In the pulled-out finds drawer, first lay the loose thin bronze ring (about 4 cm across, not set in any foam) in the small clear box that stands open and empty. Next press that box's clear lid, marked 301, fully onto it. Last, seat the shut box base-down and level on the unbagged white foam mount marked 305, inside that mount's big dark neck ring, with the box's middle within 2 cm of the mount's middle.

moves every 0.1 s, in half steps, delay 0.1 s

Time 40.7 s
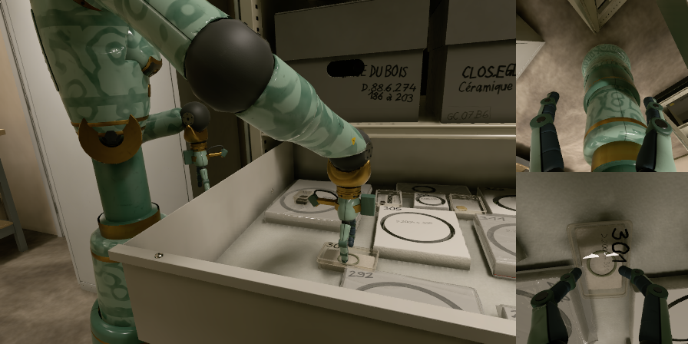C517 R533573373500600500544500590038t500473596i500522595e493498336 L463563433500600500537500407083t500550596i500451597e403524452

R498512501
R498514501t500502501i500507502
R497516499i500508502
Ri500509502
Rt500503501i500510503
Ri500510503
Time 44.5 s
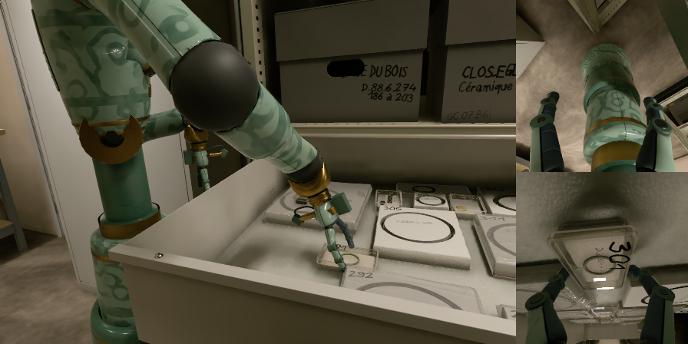C517 R532575373539590481543500590060t500460596i500530597e488502336 L463563433499600500537500407083t500550596i500451597e403524452

Ri500495500
Rt500510500i500491499
Rt500517500i500481497
Rt500523499i500473493
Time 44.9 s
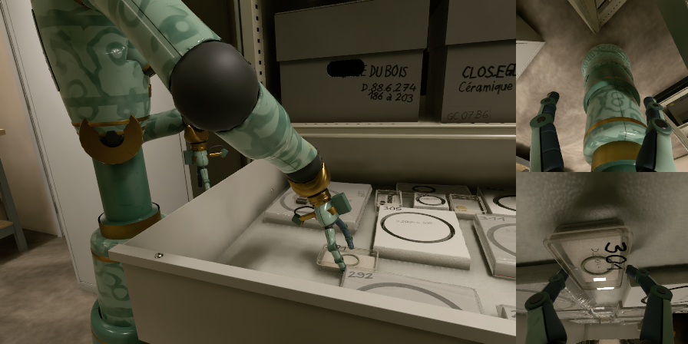C517 R532575373539590481543500590056t500461596i500528597e488502336 L463563433499600500537500407083t500550596i500451597e403524452

Rt500520499
Rt500521498i500471491
hold
Ri500472492
hold
R498494501
R498486501
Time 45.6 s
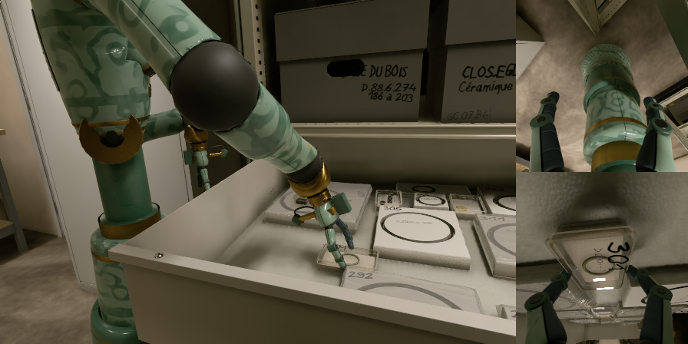C517 R532575373539590481543500590055t500463596i500528596e489502336 L463563433499600500537500407083t500550596i500451597e403524452

R498474501
R501458502
R514452508500498500500
R533460520500496500500
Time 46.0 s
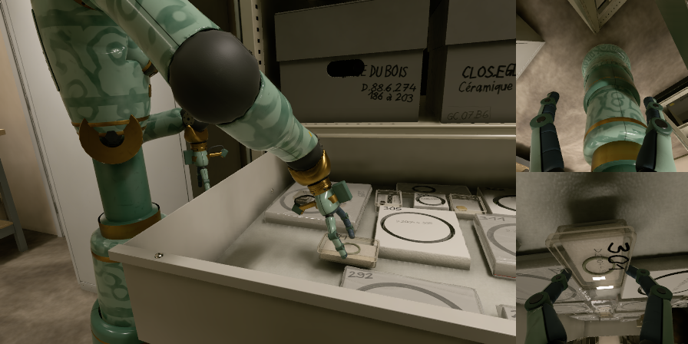C517 R534567374539590482543500590055t500463596i500528596e490499333 L463563433500600500537500407083t500550596i500451597e403524452

R550474531500488500500
R561488537500476500500
R567496537499466498500e532494540
R567498537499462498500
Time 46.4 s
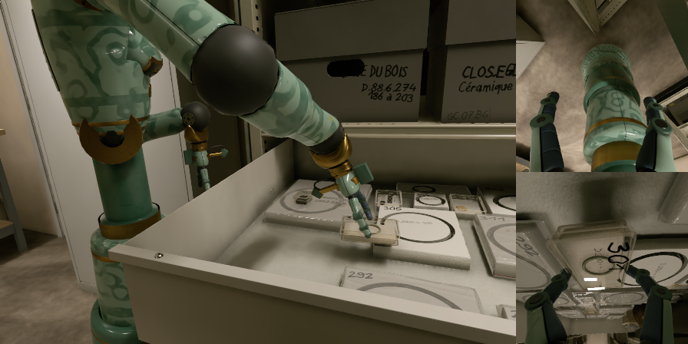C517 R545564380541590487531500595055t500463596i500528596e494499338 L463563433499600500537500407083t500550596i500451597e403524452

R568496539500460500500
R568496539500460500500
R567498537500462500500
R563500537500462500500
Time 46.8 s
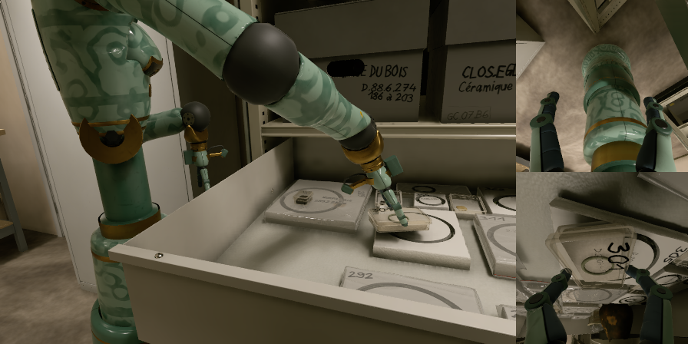C517 R562564389543590500500500600055t500463596i500528596e502497351 L463563433499600500537500407083t500550596i500451597e403524452

R550502531500470500500
R530506517499482498500
R511506507499492498500
R501502502
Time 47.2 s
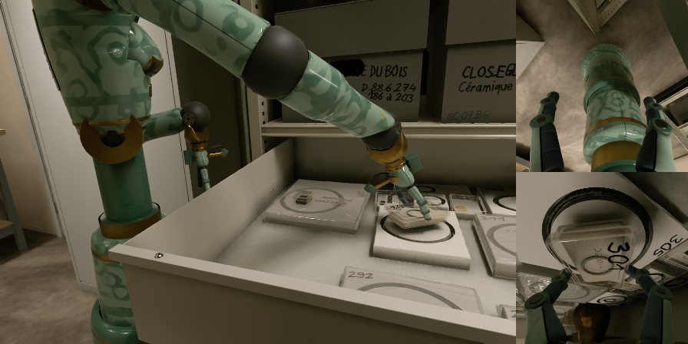C517 R570566394543590507484500599055t500463596i500528596e504497360 L463563433500600500537500407083t500550596i500451597e403524452

hold
hold
R496502501
R498506501
R498510501
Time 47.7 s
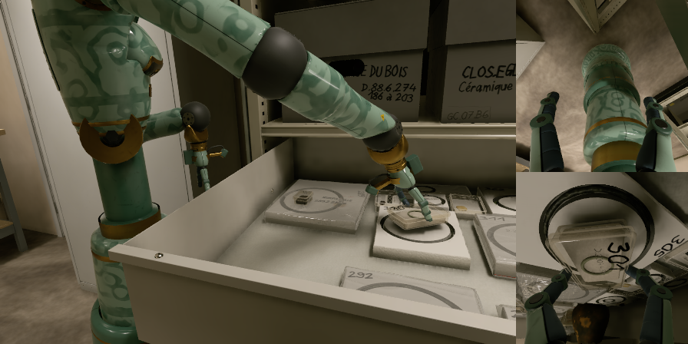C517 R570567394543590507484500599055t500463596i500528596e504497361 L463563433499600500537500407083t500550596i500451597e403524452

R497512499501498502500
R497508499
R498504501500500500500
hold
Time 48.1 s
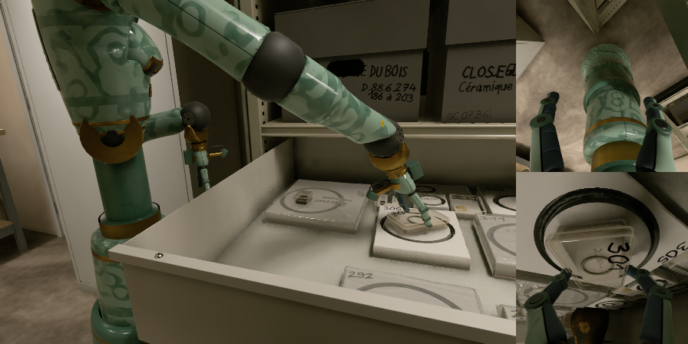C517 R570569393542590508483499599055t500463596i500528596e504498364 L463563433500600500537500407083t500550596i500451597e403524452

hold
Rt500516500i500478496
Rt500505501i500492500
Rt500499500i500501500
Rt500497500i500503500
Rt500496500i500505500
Rt500491500i500514500
Rt500496500i500511500
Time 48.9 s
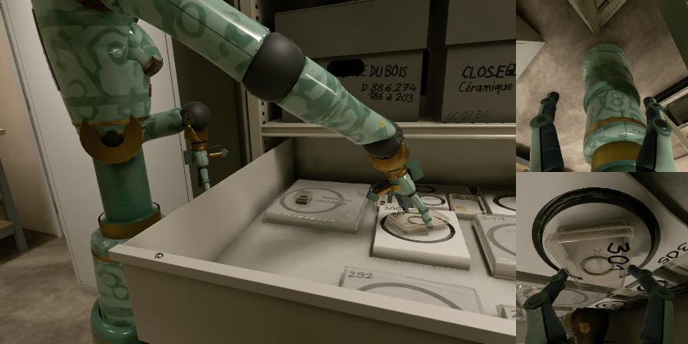C517 R570569394543590507484500599062t500459596i500532597e504498364 L463563433499600500537500407083t500550596i500451597e403524452

Rt500501500
Rt500503500
hold
R496496500
R496490500
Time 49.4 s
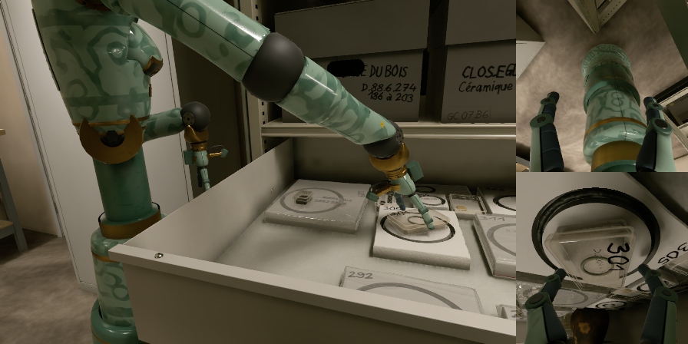C517 R570569394543590508484500599075t500457596i500542597e504498364 L463563433500600500537500407083t500550596i500451597e403524452

R494482500
R489468500
R484456497
R477442496
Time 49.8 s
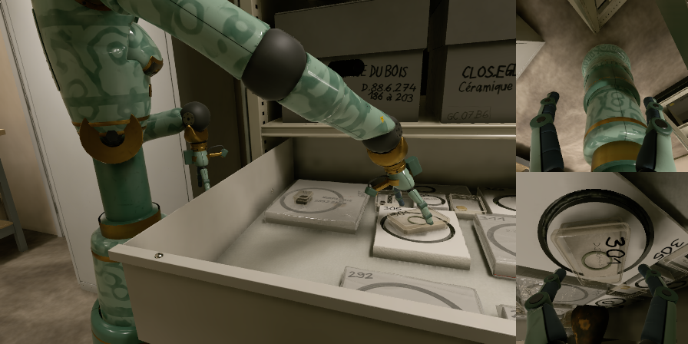C517 R569566394543590507484500599075t500457596i500542597e504497359 L463563433499600500537500407083t500550596i500451597e403524452

R473436495
R475446496
R482462498
R489480500
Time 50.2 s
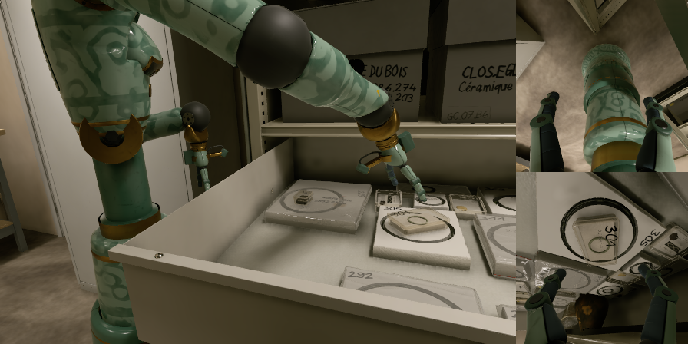C517 R564553392543590507484500599075t500457596i500542597e504492347 L463563433499600500537500407083t500550596i500451597e403524452

hold
hold
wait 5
R498496501
hold
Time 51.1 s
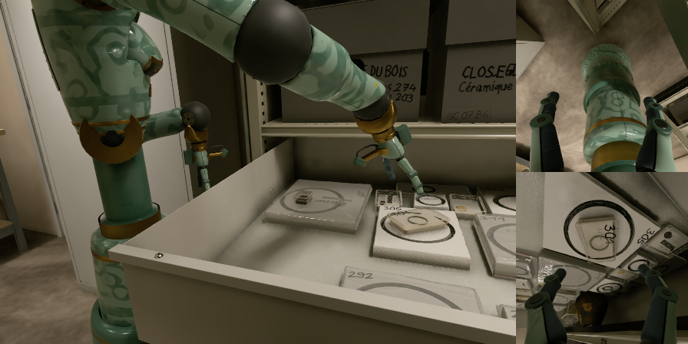C517 R563552392543590508484499599075t500457596i500542597e504492346 L463563433499600500537500407083t500550596i500451597e403524452

hold
hold
hold
hold
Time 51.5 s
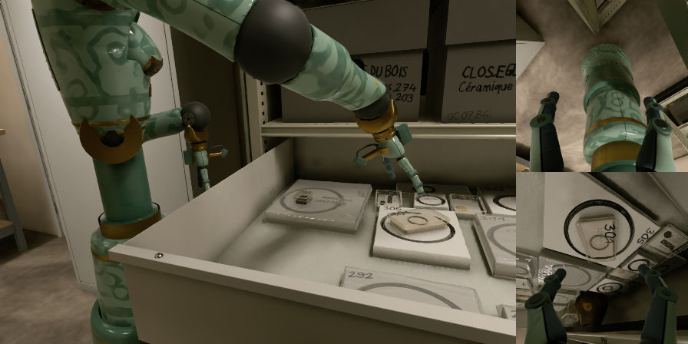C517 R563552392543590508484499599075t500457596i500542597e504492346 L463563433499600500537500407083t500550596i500451597e403524452

hold
hold
hold
hold
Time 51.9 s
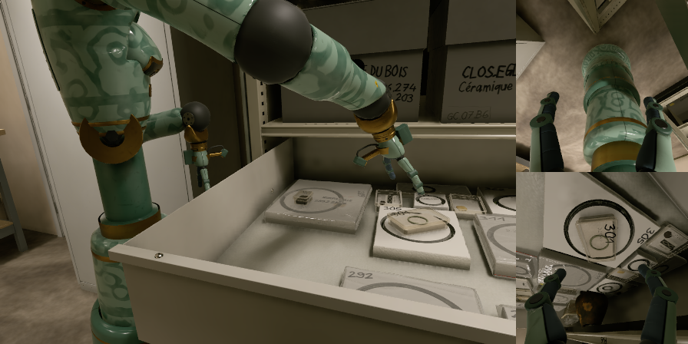C517 R563552392543590508484499599075t500457596i500542597e504492346 L463563433499600500537500407083t500550596i500451597e403524452

done
